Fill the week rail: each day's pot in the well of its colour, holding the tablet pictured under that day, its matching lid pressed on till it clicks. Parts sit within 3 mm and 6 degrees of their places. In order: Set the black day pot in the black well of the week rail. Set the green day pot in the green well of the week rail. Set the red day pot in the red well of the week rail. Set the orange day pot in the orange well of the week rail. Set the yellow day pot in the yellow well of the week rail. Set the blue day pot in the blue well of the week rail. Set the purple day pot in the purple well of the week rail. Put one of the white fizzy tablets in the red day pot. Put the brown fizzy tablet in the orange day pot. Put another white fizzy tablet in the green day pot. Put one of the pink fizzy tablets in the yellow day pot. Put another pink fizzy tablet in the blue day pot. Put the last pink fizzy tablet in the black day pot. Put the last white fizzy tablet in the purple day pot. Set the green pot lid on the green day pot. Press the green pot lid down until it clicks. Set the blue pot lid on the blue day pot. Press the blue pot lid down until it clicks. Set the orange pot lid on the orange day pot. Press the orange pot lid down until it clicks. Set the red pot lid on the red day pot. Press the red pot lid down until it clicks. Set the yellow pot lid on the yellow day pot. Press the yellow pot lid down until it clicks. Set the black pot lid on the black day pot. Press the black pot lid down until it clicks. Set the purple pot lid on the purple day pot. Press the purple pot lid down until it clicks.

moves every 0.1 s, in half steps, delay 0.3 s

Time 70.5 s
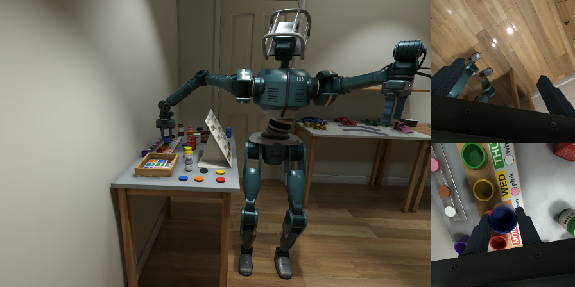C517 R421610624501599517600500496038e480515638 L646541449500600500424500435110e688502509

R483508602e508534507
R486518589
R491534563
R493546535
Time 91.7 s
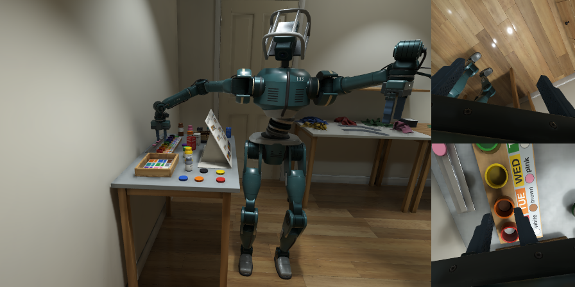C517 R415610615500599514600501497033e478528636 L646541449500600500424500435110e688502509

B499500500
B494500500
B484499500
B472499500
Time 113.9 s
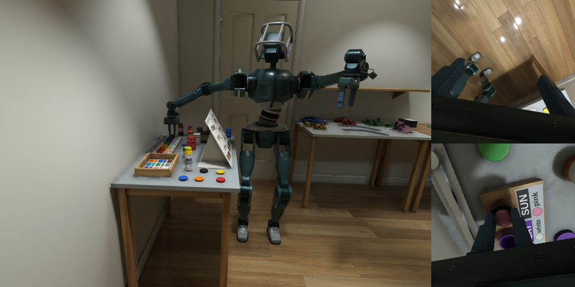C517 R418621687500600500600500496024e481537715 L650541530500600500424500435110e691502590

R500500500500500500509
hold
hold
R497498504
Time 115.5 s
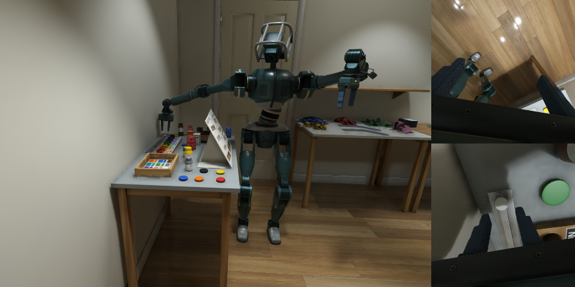C517 R398620712490600500599510496038e475542707 L650541530500600500424500435110e691502590

hold
hold
R499500498
R497500499
hold
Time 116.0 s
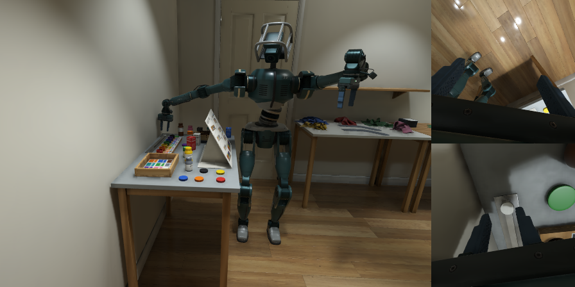C517 R398620713489599501599511496038e475542707 L650541530500600500424500435110e691502590

hold
hold
R505516496
R505534493
R504542494
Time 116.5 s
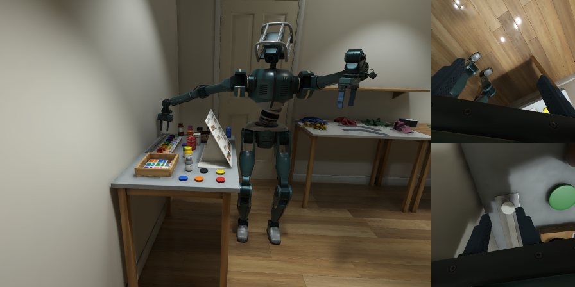C517 R397620713489599501599511496038e475542707 L650541530500600500424500435110e691502590

R501538497
R500530500
R501520502500500500483
R500510500
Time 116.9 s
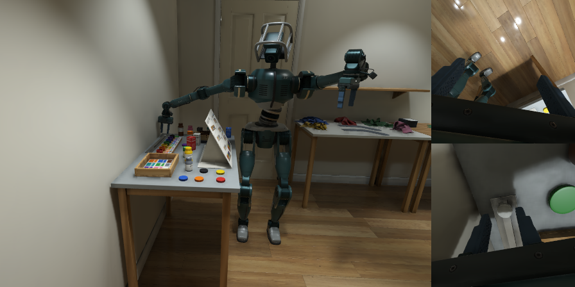C517 R398626711489599501599511496038e474546704 L650541530500600500424500435110e691502590

R500506500
hold
hold
hold
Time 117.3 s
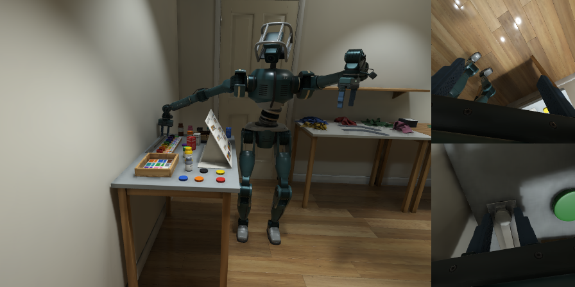C517 R398630711489599500599511496025e474548702 L650541530500600500424500435110e691502590

R500502500500500500496
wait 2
R508478485499500498500
R518454464500500496500
R530448439499500494500
R539458419499500494500e519464535
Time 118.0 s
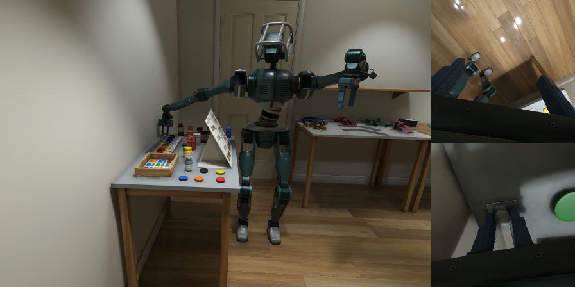C517 R399629710489599500599511496024e474547704 L650541530500600500424500435110e691502590

R544472407498500492500e513476523
R546480402498500492500e503482510
R547488404498500492500e496486500
R545494405498500492500e489492492
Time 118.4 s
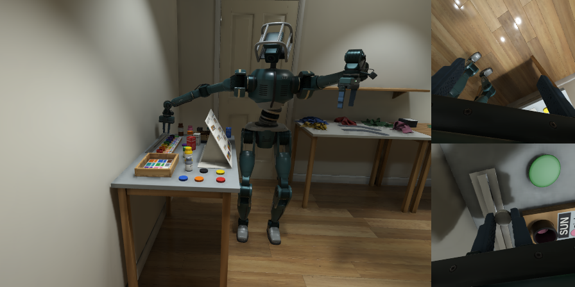C517 R406620695493600501600507496024e478539712 L650541530500600500424500435110e691502590

R539506419498500492500e487500486
R528514438499500494500e489506486
R517516465
R506512486
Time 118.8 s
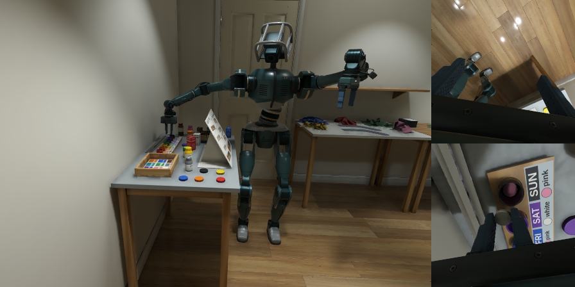C517 R415619677498600500600502496024e477537711 L650541530500600500424500435110e691502590

R500508500
hold
hold
hold
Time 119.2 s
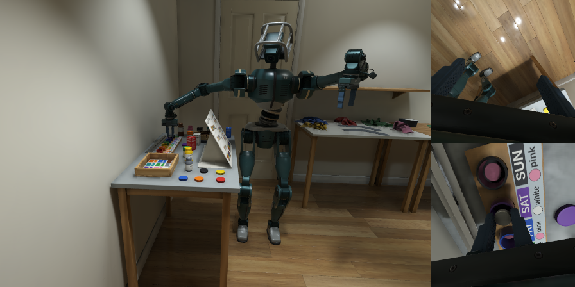C517 R417621672500600500600500496024e476538709 L650541530500600500424500435110e691502590

R500500500500500500510
R500500500500500500509
hold
hold
R502492513502502499500
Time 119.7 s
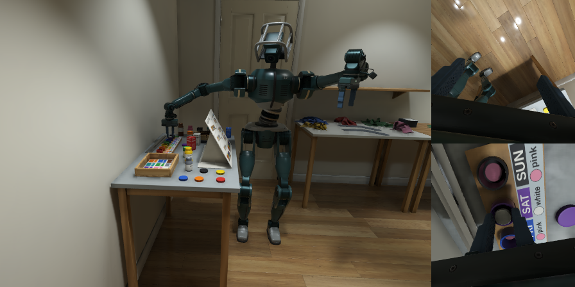C517 R417621672500600500600500496033e476538709 L650541530500600500424500435110e691502590

R504480536506504499500
R510478566515508499524
R513488596521512498500e522478527
R514500611523514498500e520486523
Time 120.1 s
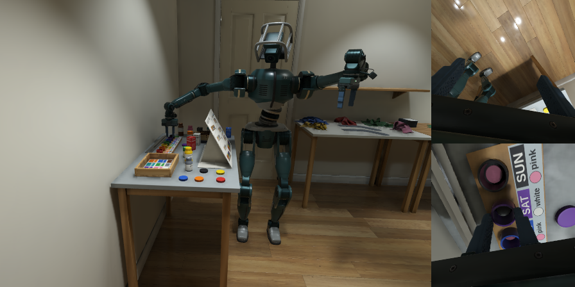C517 R417620675500600502600500495033e476536710 L650541530500600500424500435110e691502590

R516510619525516497500e519490520
R515514608522514496500e513492514
R512518594519512498500
R507514565513508498500
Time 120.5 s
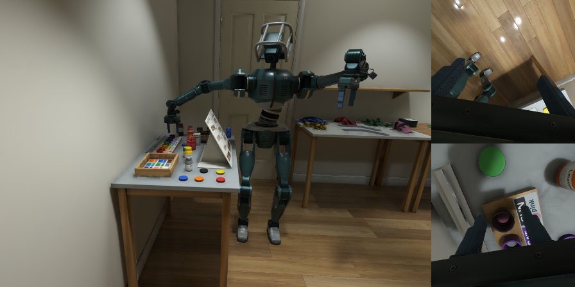C517 R420619696503598517599500485057e480533715 L650541530500600500424500435110e691502590

R504508531
hold
R500500500502500499500
R500500500
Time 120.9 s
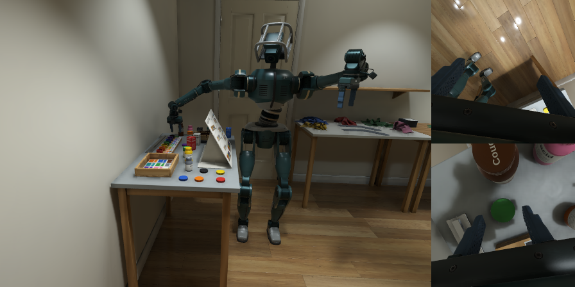C517 R422621711505596526598500479057e482532716 L650541530500600500424500435110e691502590

hold
R499508498
R495522498
R494534496
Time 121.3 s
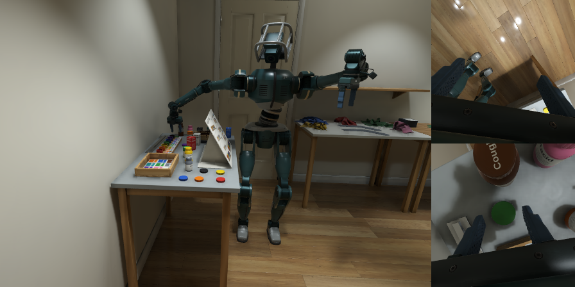C517 R422621711506596527598500479057e481532716 L650541530500600500424500435110e691502590

R496540497
R500534500
R500524500
R499514498500500500482
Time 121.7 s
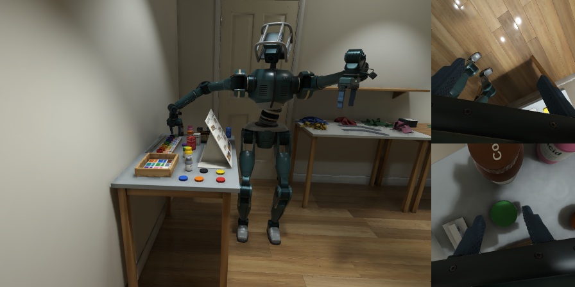C517 R421627710506596527598500479057e479536714 L650541530500600500424500435110e691502590

R500508500
hold
hold
R500500500
